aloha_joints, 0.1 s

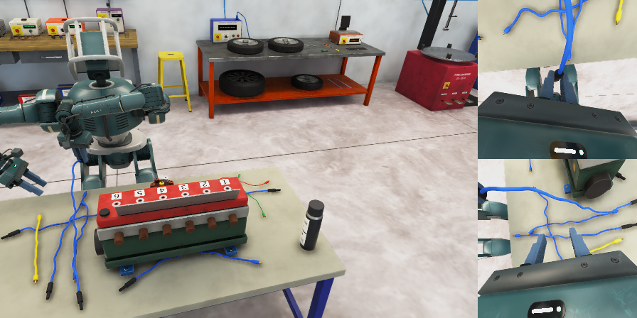R joints 110 73 -107 110 129 -64 -61, 419 -219 207, 5 66 -75, 100 -2 5, 46. L joints 118 -3 -96 99 124 -81 76, 275 -94 220, -12 5 -99, -35 -94 0, 13. Torso joints 232. Base. Camera 1485 161 954, -80 26 -54, 28 96 5
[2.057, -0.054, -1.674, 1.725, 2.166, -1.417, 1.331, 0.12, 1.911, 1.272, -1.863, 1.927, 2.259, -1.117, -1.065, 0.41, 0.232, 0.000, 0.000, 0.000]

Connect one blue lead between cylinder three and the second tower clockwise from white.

[2.111, 0.005, -1.595, 1.705, 2.175, -1.525, 1.152, 0.00, 1.913, 1.272, -1.862, 1.928, 2.258, -1.119, -1.063, 0.41, 0.231, 0.000, 0.000, 0.000]
